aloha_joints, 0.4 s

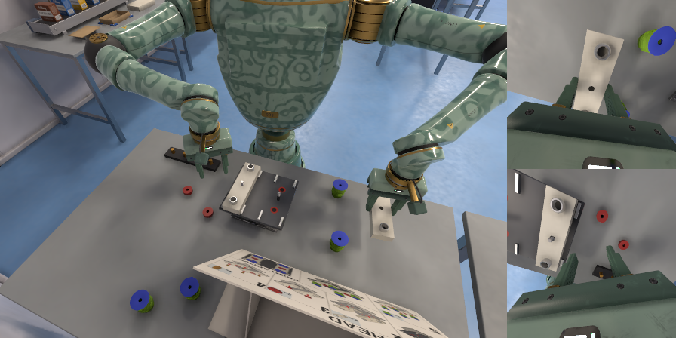R joints 93 29 -96 105 115 -100 79, 447 -96 130, 2 0 -100, 47 -88 1, 53. L joints 105 64 -121 108 109 -79 66, 434 349 79, 1 0 -100, 0 -100 0, 47. Torso joints 351. Base. Camera 855 129 655, -63 -17 -76, -24 97 -3
[1.841, 1.110, -2.113, 1.884, 1.898, -1.382, 1.158, 0.43, 1.630, 0.504, -1.676, 1.828, 2.014, -1.749, 1.380, 0.49, 0.351, 0.000, 0.000, 0.000]

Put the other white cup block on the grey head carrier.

[1.873, 0.889, -2.077, 1.925, 1.968, -1.416, 1.350, 0.29, 1.462, 0.666, -1.592, 1.870, 1.890, -1.767, 0.640, 0.49, 0.351, 0.000, 0.000, 0.000]
